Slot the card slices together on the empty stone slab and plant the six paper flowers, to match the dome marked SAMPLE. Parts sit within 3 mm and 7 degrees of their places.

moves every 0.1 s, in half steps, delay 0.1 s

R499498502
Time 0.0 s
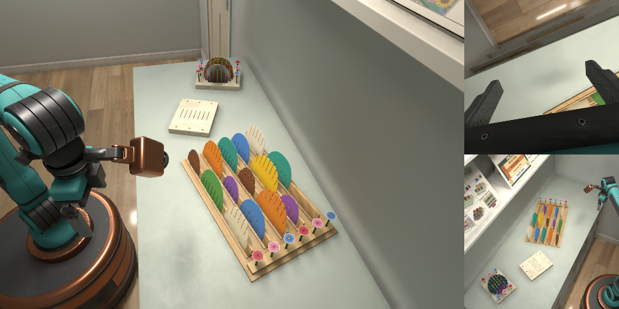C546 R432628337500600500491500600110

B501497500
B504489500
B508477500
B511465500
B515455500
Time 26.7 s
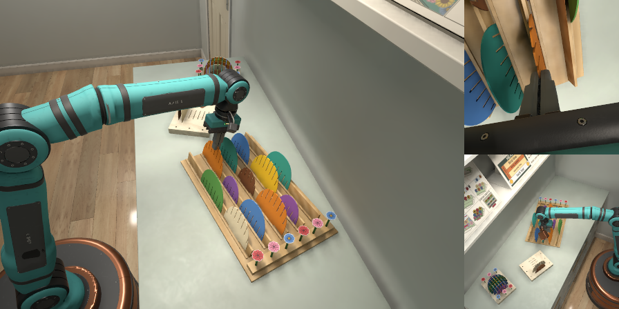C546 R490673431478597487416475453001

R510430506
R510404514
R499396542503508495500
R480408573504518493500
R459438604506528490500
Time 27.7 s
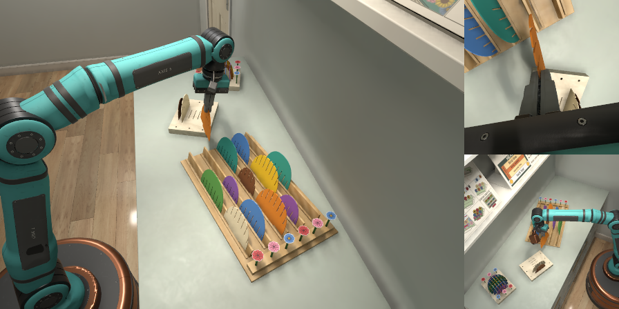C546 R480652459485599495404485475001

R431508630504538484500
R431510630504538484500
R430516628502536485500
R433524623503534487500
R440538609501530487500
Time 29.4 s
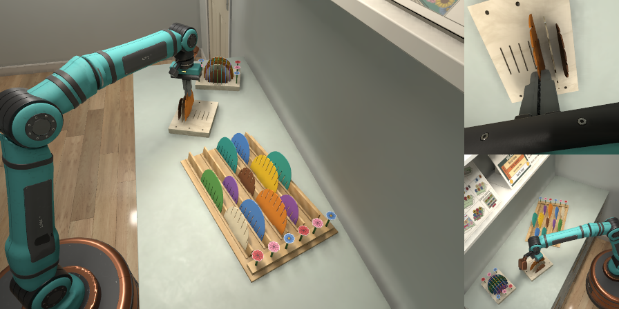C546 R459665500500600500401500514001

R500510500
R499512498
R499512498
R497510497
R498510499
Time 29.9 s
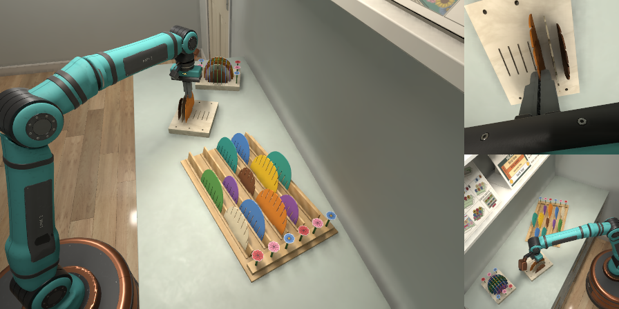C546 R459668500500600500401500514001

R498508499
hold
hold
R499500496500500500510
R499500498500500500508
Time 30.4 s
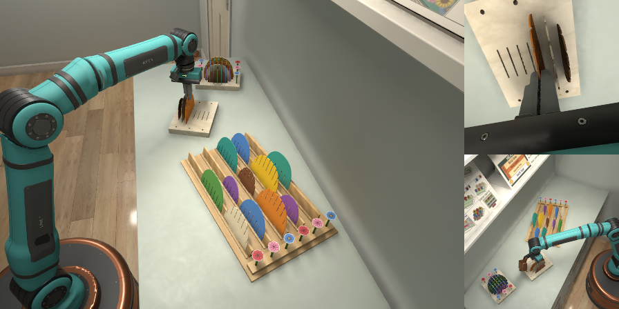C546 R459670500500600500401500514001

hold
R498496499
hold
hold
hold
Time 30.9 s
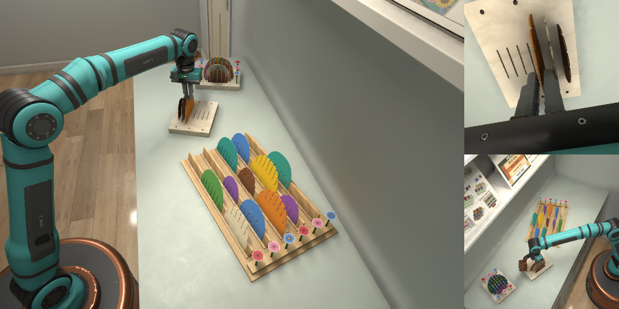C546 R459670500500600500401500514009

R498482499
R499464496
R500430494
R507406486500498500500
R527404460501492502500
R548420430502486506516
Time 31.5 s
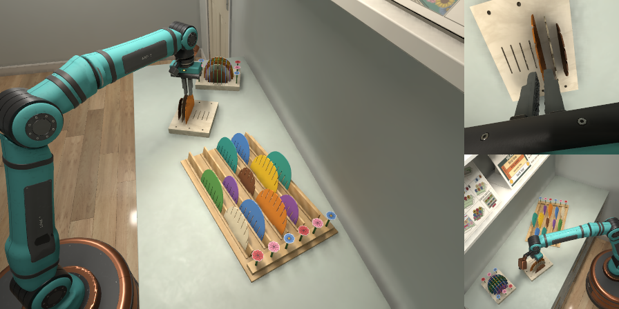C546 R460662500500600500401500514009

R567452402500482508500
R576476387500478508500
R579496382500476508500
R580504380500476508500
R580508380499476511500
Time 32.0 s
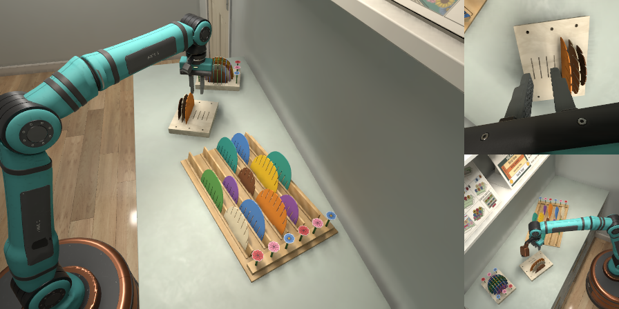C546 R472652483495600500400495502025

R582510379499476511500
R581510382498474509500
R580508380498474509500
R580508380496474509500
R580508380496474509500
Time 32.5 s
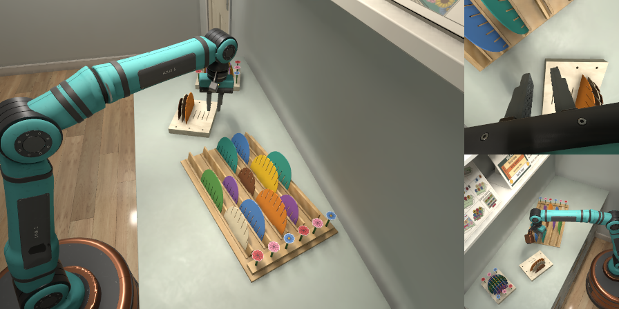C546 R488655459489599499402489484025

R582510379496474509500
R580510380496474509500
R582510379496476509500
R580510380496476507500
R580518380496478507500
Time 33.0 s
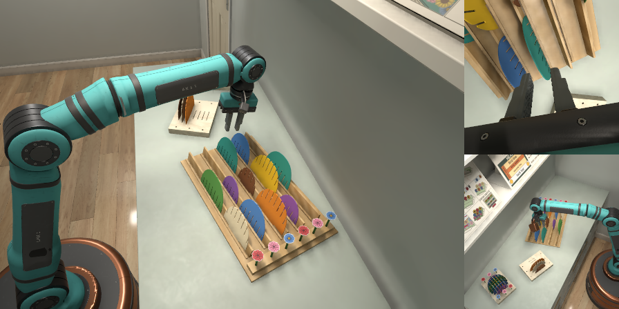C546 R505657435482598494407482467025

R574526381494478508500
R561540393496480507500
R545550412495484505500
R524550440
R509542464
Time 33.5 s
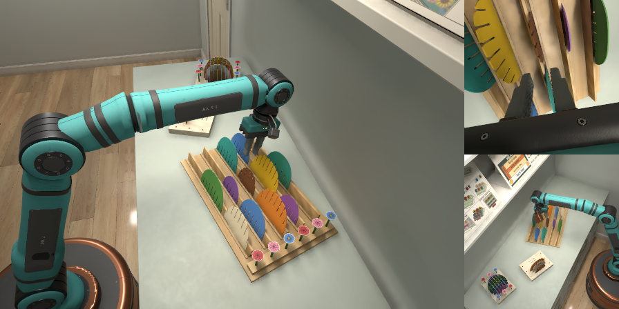C546 R519663413478597489415476454025

R500524484
hold
R497502497
hold
hold
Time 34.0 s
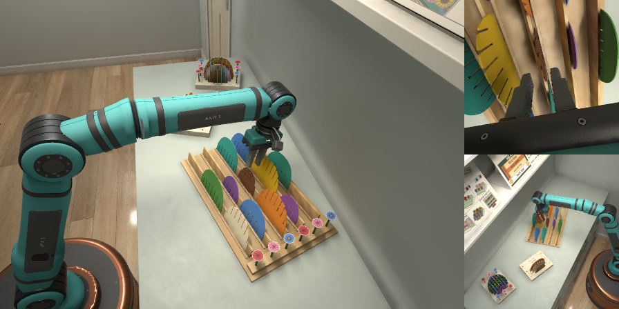C546 R521669409478597488415475453025

hold
R497514495
R492530492
R489542490
R489542490
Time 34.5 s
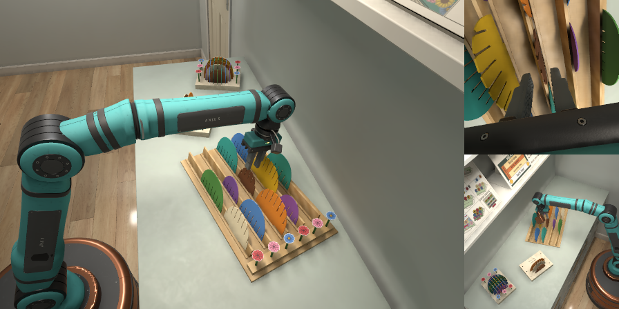C546 R520672408478597488415475453025

R490534492
R493524496
R495512497
R497504497
hold
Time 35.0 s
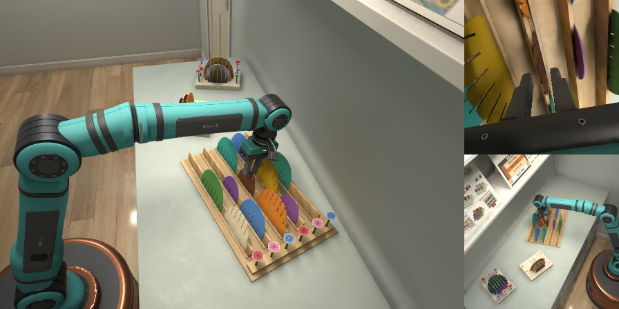C546 R519678407478597488415475453025

R497498497500500500476
R498498499
hold
hold
hold
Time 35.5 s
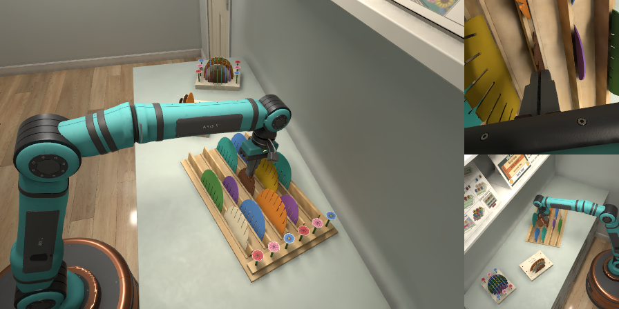C546 R519678407478597488415475453001

hold
R500482500
R504464501
R510432506
R513404511
R506388531501504498500
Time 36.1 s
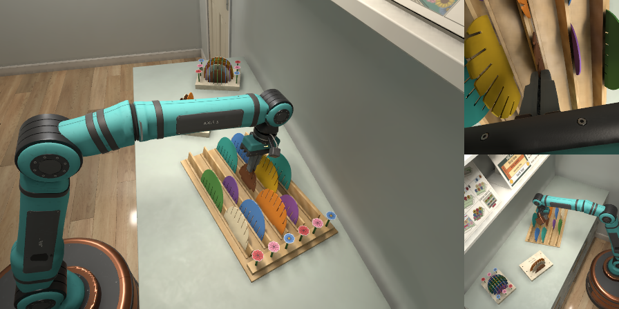C546 R520673408478597488415475453001

R493386553503510495500
R474406583502518493500
R458428606504522493500
R447454619504524493500
R438470626504526491500
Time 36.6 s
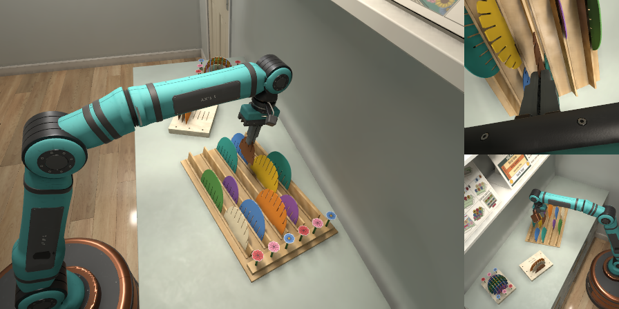C546 R517654422481598491411479461001

R433484625504526491500
R432492625503528489500
R432498627505528488500
R432500627505528488500
R432500627503528489500
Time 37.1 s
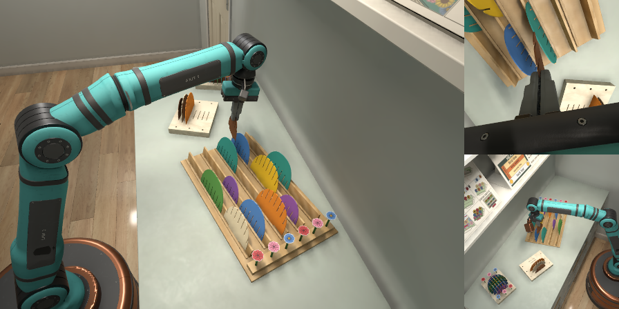C546 R504651447486599496404486478001

R432502625503528489500
R432504625503528489500
R432506625503528489500
R431512623503528489500
R433522623501526489500
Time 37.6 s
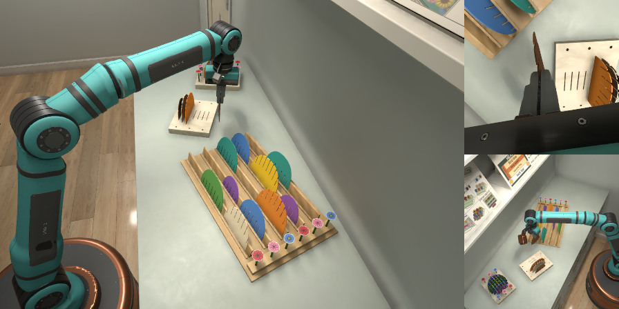C546 R491652473494600499400494497001

R435538616502526491500
R442554608500522492500
R453572582500518494500
R465580557
R481572530501506498500
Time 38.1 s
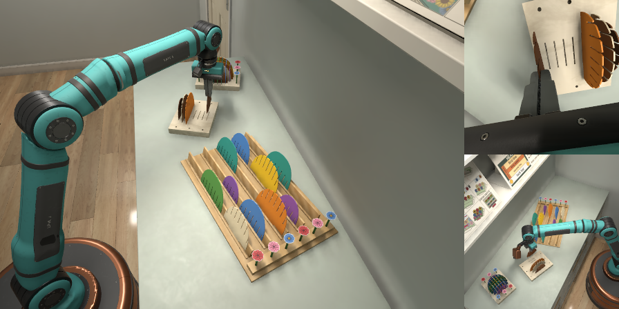C546 R480662495500600499401500513001

R488552511
R496528501
hold
R499500498
hold
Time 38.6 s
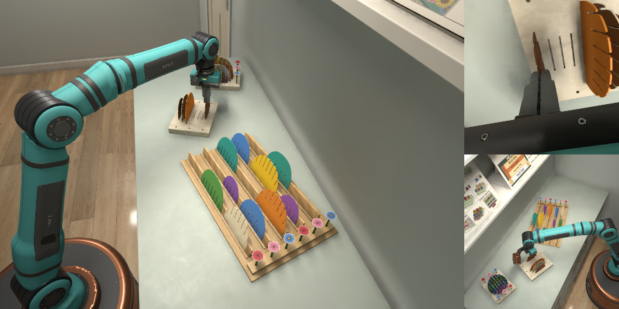C546 R478671497500600499401500515001

hold
R498500499
R498504499502498499500
R498508499
R499510498
R499510498
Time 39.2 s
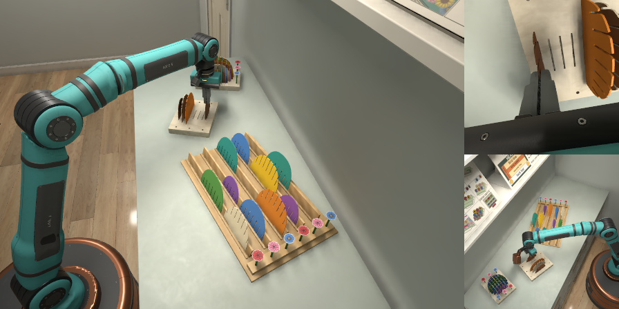C546 R478673498500600500401500514001

R499510498
R498510499
R498510499
R498510499
hold
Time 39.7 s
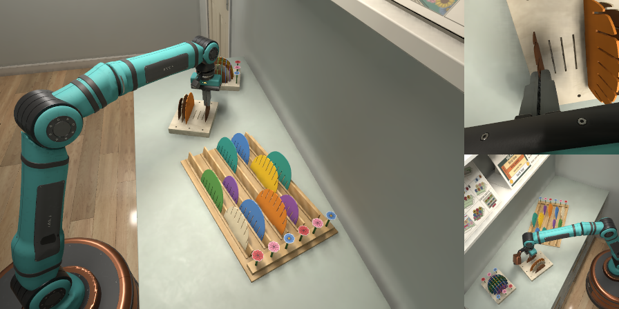C546 R478675498500600500401500514001

hold
hold
R499498498500500500513
hold
hold
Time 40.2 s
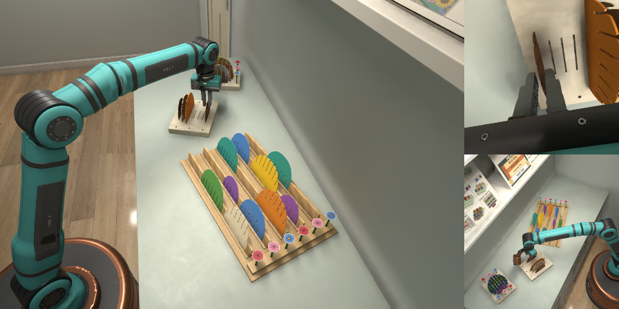C546 R478676498500600500401500514014

hold
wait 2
R498482499
R497464497
R501432487
R505410472501496502500
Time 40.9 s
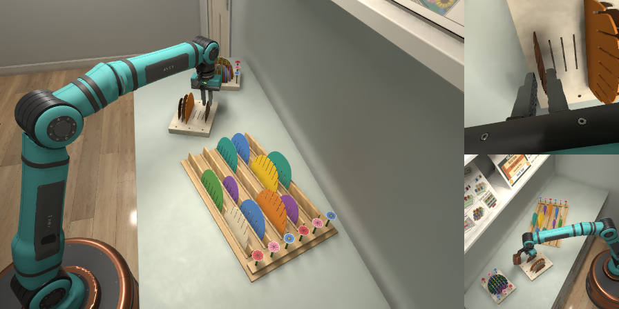C546 R478674498500600500401500514014

R515408438501492504500
R523424407502486506510
R531450380502484506500
R535470365500482506500
R536484360500482506500
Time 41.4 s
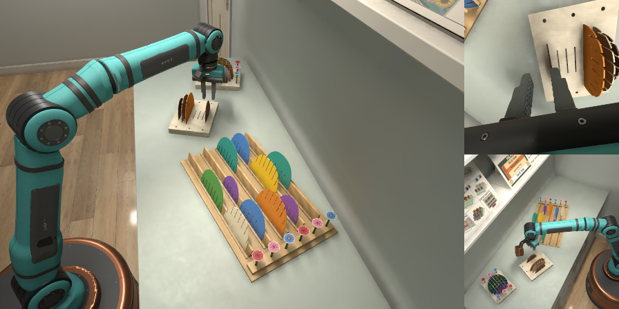C546 R482659486498600501400498508024

R536490360500480506500
R536492360500480508500
R535494358498480509500
R537494358498480509500
R537494358498480507500
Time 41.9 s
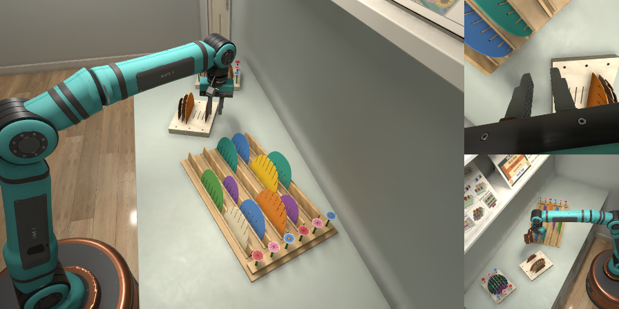C546 R489658458492600501400493494024

R537494358498480507500
R537494358498480507500
R537492358496478507500
R537494358496478509500
R537494356496478507500
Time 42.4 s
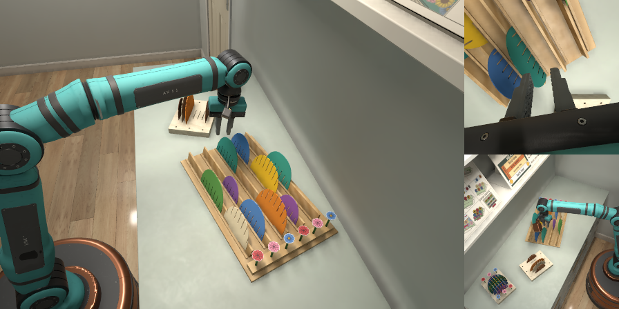C546 R497657430487599498403487480024

R537494356496480507500
R537492356496480507500
R537492358496480507500
R539494357496480507500
R539496357496482507500
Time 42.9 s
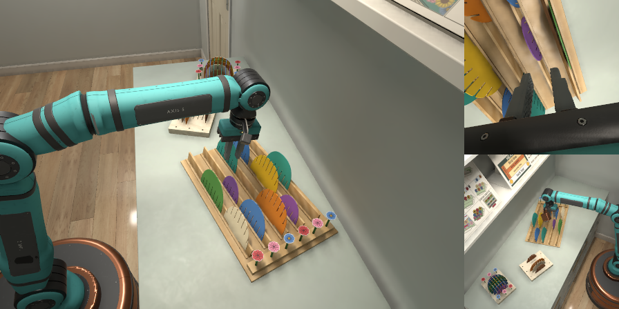C546 R504656402482598494408481466024

R537500356495482505500
R531510359495482505500
R525526374495484505500
R514540397495488503500
R507544430
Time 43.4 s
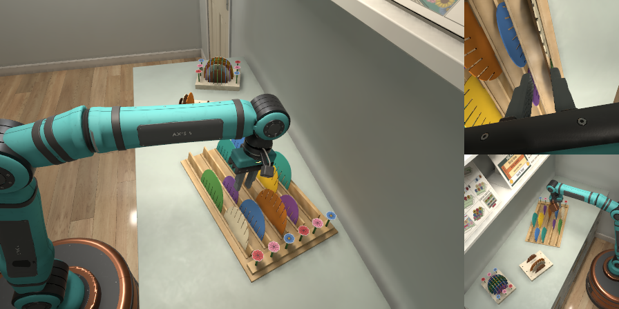C546 R511657374479597490414477455024

R500538461496496501500
R497524482
hold
hold
hold
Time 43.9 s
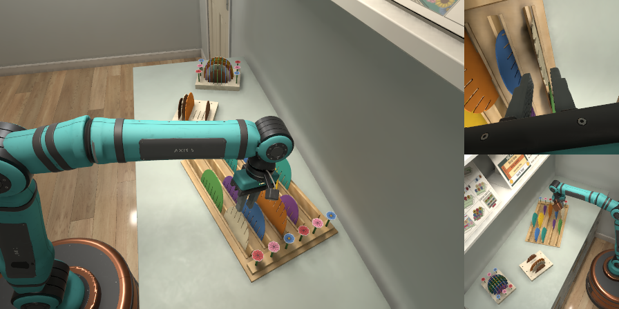C546 R512665364478597487416475453024

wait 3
R498498501
hold
hold
R494514500
R491530496
R488542495
R488542495
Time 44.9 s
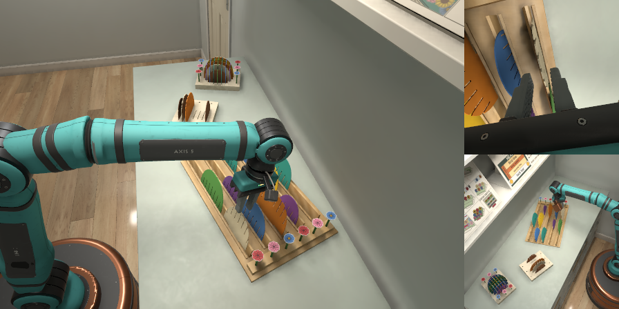C546 R512667364478597487416475453024

R490534494
R491524496
R495514497
R496506499
hold
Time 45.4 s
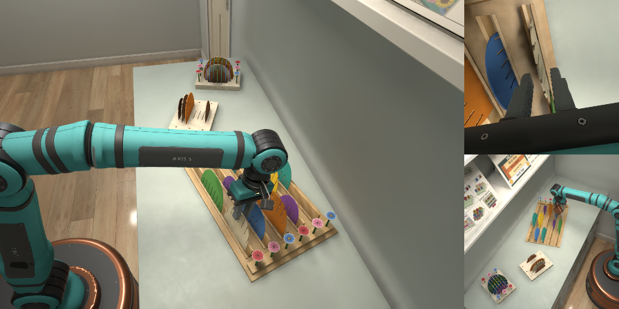C546 R510674364478597487416475453024

hold
R498498499502500499476
hold
hold
hold
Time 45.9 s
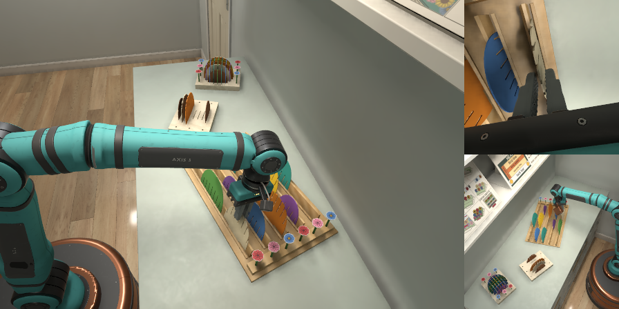C546 R510674364478597488416475453002

hold
hold
R502482501
R505462503
R510426508
R513398517
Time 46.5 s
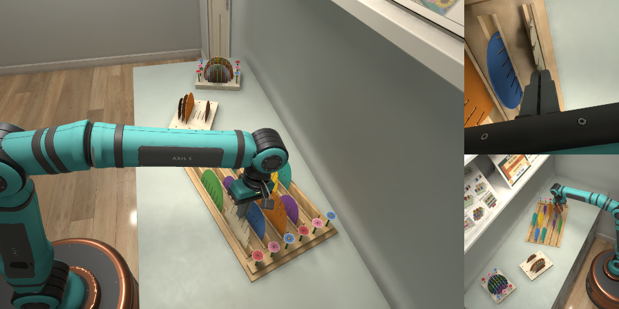C546 R511671364478597488416475453001

R504390548499506498500
R492400581501510496500
R476426614503516495500
R464448631502518493500
R456468642504520493500
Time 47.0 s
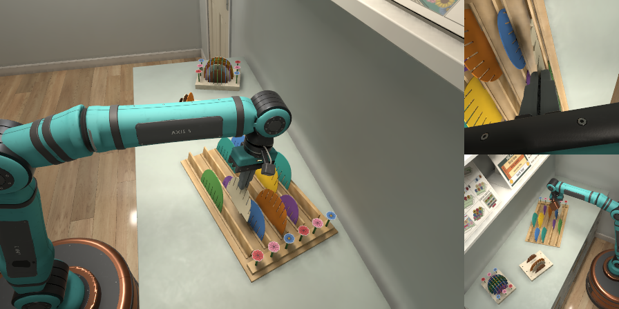C546 R510653377480597490413477457001

R454478647504520493500
R452484647504520493500
R454486647504520493500
R453486645504520493500
R453486645504522493500
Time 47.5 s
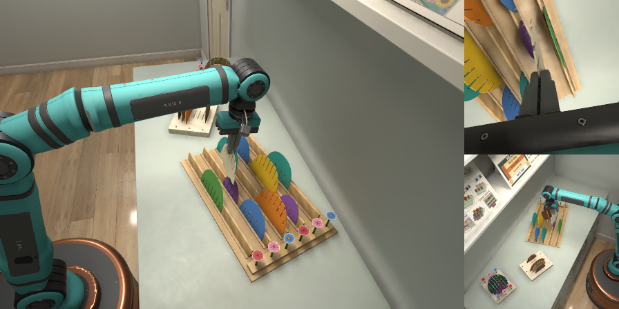C546 R502649406483598494406482470001

R453486645504522493500
R454486647504522491500
R454486647504522491500
R451486645504522491500
R453486645504522491500
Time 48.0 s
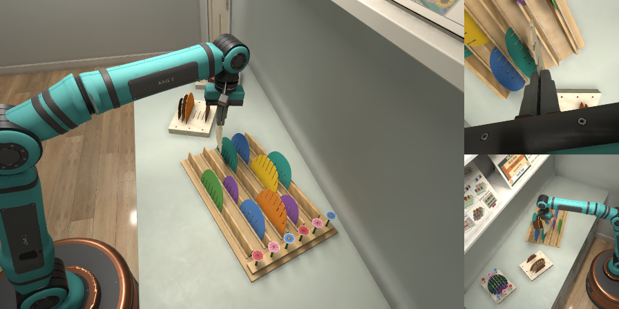C546 R493646435489599497402488484001

R453486645504522491500
R453486645502522493500
R453486645502522493500
R453490643502520493500
R453496643502520491500
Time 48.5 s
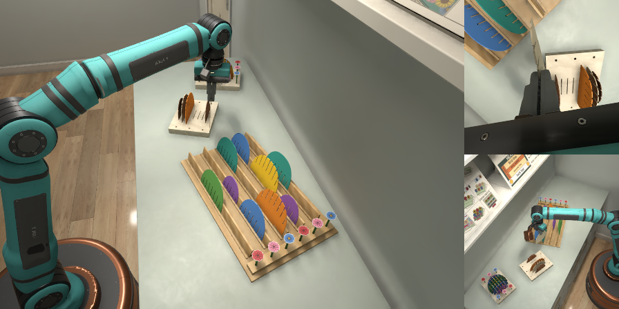C546 R484644464494600499400494499001

R453506643502520491500
R454520638502518491500
R458548625500516494500
R465576604501512496500
R476598568501508498500
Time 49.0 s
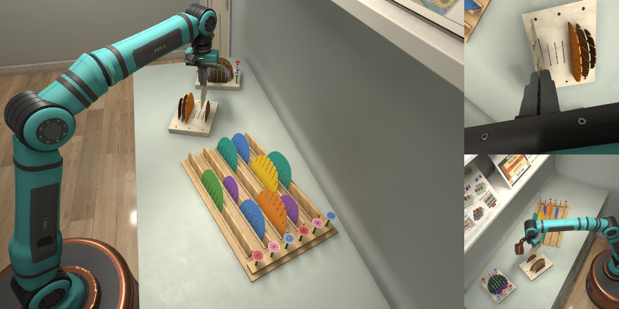C546 R475648492499600500401499512001

R487606537
R492586510
R496562501
R498532499
hold
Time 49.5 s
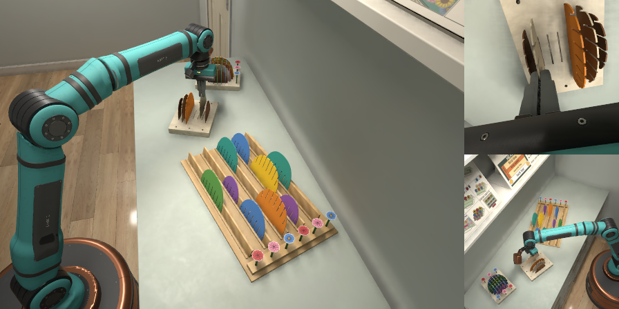C546 R473666499500600500401500514001

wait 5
R499496496
hold
hold
R498500499
R498504499
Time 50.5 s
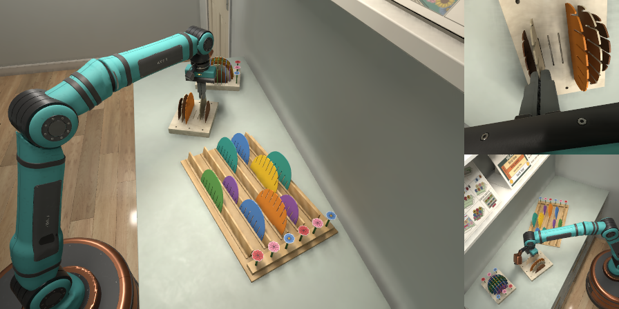C546 R473667499500600500401500514001

R497508497
R499510496
R499510496
R499510498
R498512499
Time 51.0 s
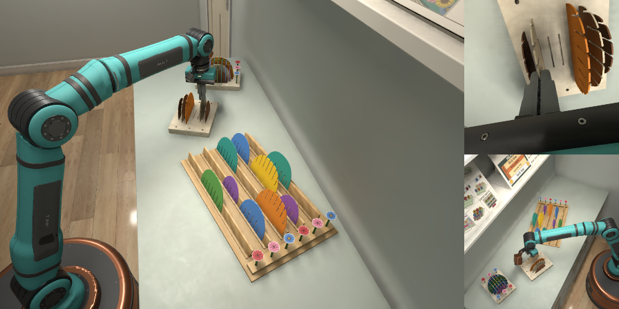C546 R473669499500600500401500514001

R498510499
R498508499
hold
hold
hold
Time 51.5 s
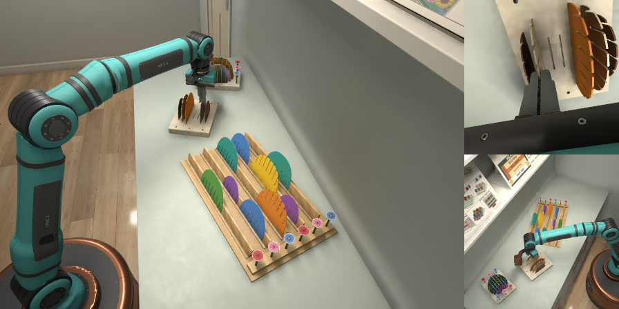C546 R473671499500600500401500514001

R499498498500500500513
hold
hold
hold
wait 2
R498482499
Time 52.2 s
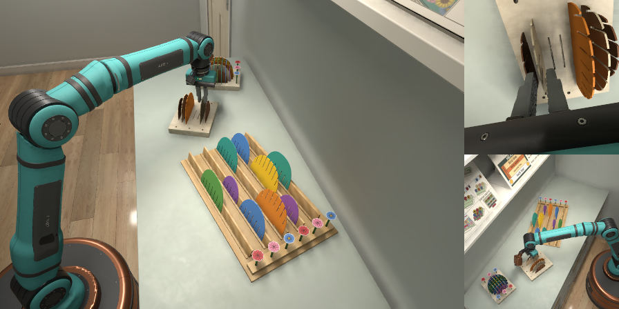C546 R474672499500600500401500514014

R497462497
R502428491
R507402480500498500500
R523396453501492502500
R537406422501488502500
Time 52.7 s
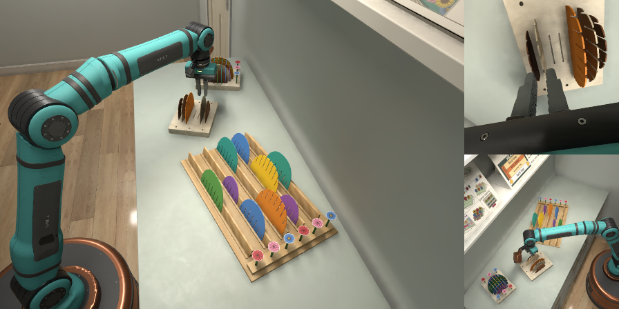C546 R474661497500600500401500514014

R553430395501484502500
R561452379501482502523
R564472372499482504500
R565486369499480504500
R567494369499480504500
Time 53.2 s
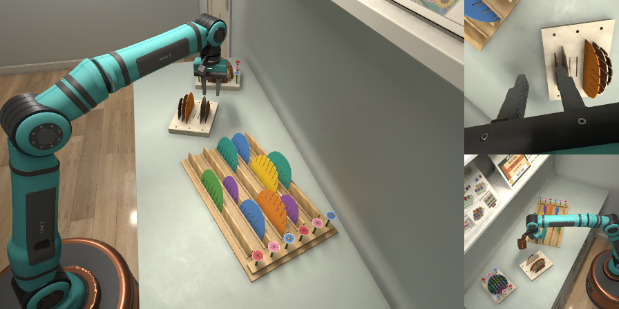C546 R485649476498600501400498502037

R567500369499480502500
R567500369499480502500
R565500367499480502500
R565502367499478504500
R567502369499478504500
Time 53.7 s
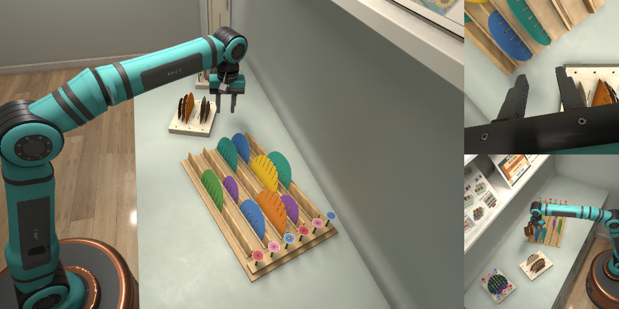C546 R499650450495600500401495488037

R567502369499478504500
R567502369497480503500
R566502367497480503500
R566502367497480503500
R566502367497480503500
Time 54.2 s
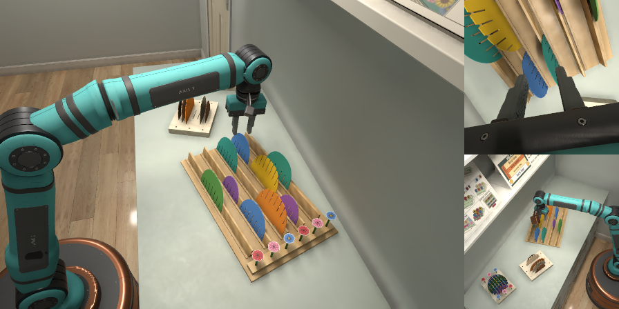C546 R513651424492600499404492473037

R566504367497480503500
R567504369497480503500
R567504369499480502500
R567508369499480502500
R563518370499482502500
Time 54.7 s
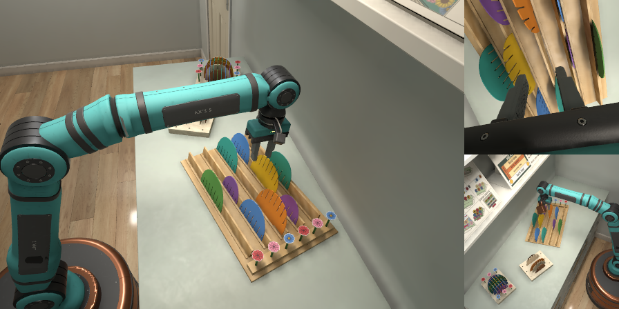C546 R526652398490599496409490460037

R555534384497484503500
R541548404496488501500
R525550436
R509542464
R502526485
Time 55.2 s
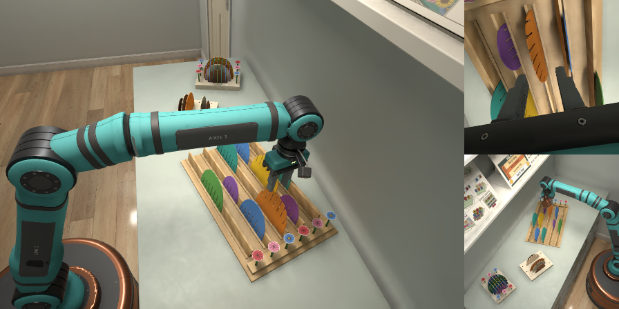C546 R536660378489599494413488452037

hold
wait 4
R498498501
hold
hold
R496516499
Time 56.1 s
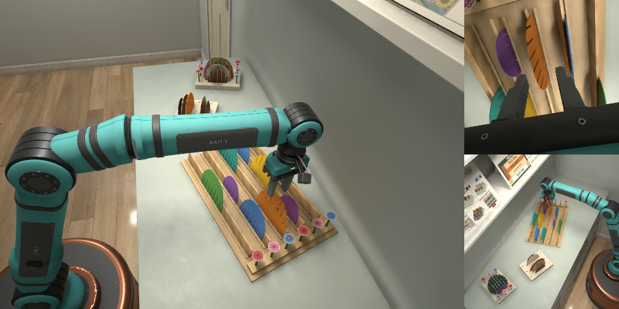C546 R536662377490599494413488452037

R494532500
R491544498
R491544498
R493534498
R495526497
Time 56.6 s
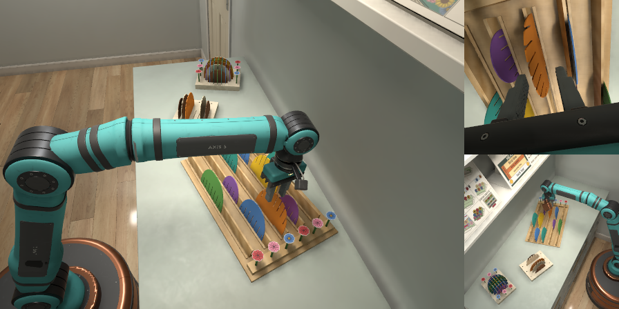C546 R535669377490599494413488452037

hold
R498506499
R498500499
R498498499500500500463
hold
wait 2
